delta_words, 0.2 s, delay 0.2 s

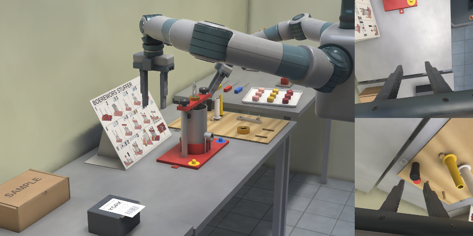R 152 795 2711, -50 87 -4, 8 0 -100, 48. L -79 569 1825, 0 100 0, 89 0 -46, 57. Camera 884, 0 32 95, 100 0 0

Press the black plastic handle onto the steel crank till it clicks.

R left 1 down 40 away 1 L right 0
